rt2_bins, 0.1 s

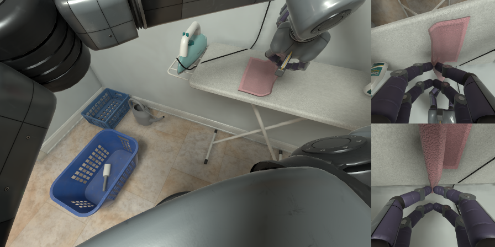R 552 -672 1033, 30 -30 -91, 71 70 0, 2, tips 22 -12 175, 22 10 174, -22 7 174, -22 -8 174. L 391 -504 1037, 36 -61 -71, 86 50 0, 2, tips 22 12 175, 22 -9 174, -22 -8 175, -22 7 175. Camera 116 -29 1312, 52 -22 -83, -40 -92 0

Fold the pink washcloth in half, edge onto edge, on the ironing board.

0 127 127 118 128 128 128 254 128 128 128 128 128 128 128 128 128 128 128 128 128 128 118 128 128 128 255 128 128 128 128 128 128 128 128 128 128 128 128
